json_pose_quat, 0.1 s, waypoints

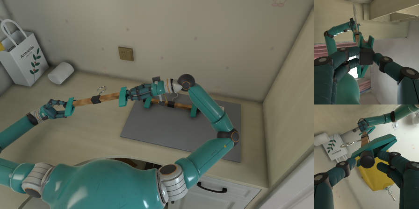R 442 -57 318, -2 96 -26, -92 8 38, 35, tips 0 -27 145, 12 26 146, -12 25 146. L 439 271 213, 1 -88 48, 2 48 88, 21, tips 0 19 145, 12 -19 146, -12 -19 146. Base. Camera -222 -209 987, 67 5 -74, 6 -100 -1
{"right": {"position": [0.442, -0.057, 0.318], "rotation": [0.329, -0.444, 0.659, 0.511], "gripper": 0.035, "thumb": [0.000, -0.027, 0.145], "index": [0.012, 0.026, 0.146], "middle": [-0.012, 0.025, 0.146]}, "left": {"position": [0.439, 0.271, 0.213], "rotation": [0.860, 0.510, 0.010, -0.006], "gripper": 0.021, "thumb": [0.000, 0.019, 0.145], "index": [0.012, -0.019, 0.146], "middle": [-0.012, -0.019, 0.146]}, "base": [0.000, 0.000, 0.000]}

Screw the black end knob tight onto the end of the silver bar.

{"right": {"position": [0.442, -0.057, 0.320], "rotation": [0.481, -0.657, 0.462, 0.352], "gripper": 0.036, "thumb": [0.000, -0.026, 0.145]}, "left": {"position": [0.438, 0.270, 0.215], "rotation": [0.864, 0.504, 0.010, -0.006], "gripper": 0.006, "thumb": [0.000, -0.007, 0.132], "index": [0.012, 0.001, 0.139], "middle": [-0.012, -0.002, 0.141]}, "base": [0.000, -0.001, 0.000]}
